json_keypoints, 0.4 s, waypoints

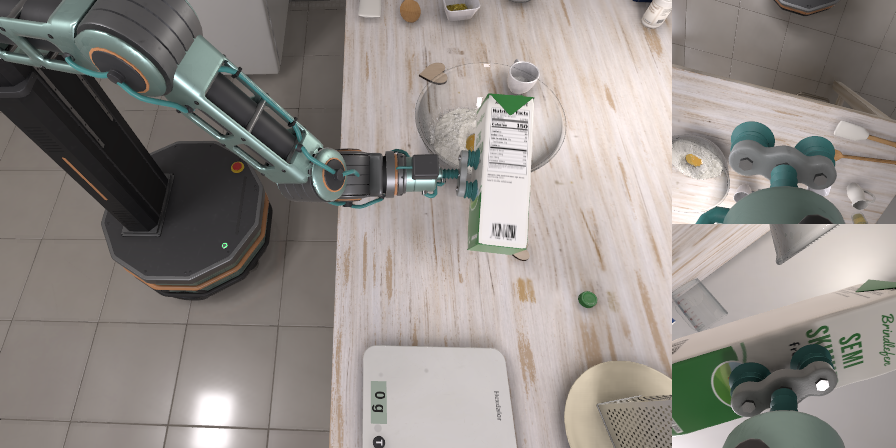R 795 -366 998, 100 1 0, -1 95 30, 0. L 515 0 1179, 0 0 -100, 0 100 0, 40. Camera 635 -738 1562, -7 45 -89, 100 4 -6
{"right": {"points": [675.1, -367.2, 997.4, 795.2, -375.2, 994.8, 794.9, -356.1, 1000.8]}, "left": {"points": [514.9, -0.6, 1299.1, 514.8, 29.6, 1179.1, 514.8, -30.4, 1179.0]}}

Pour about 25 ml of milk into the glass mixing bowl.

{"right": {"points": [674.7, -367.1, 997.6, 794.9, -374.7, 996.7, 794.4, -355.3, 1001.8]}, "left": {"points": [513.7, -0.1, 1299.6, 513.7, 30.0, 1179.6, 513.7, -30.0, 1179.6]}}
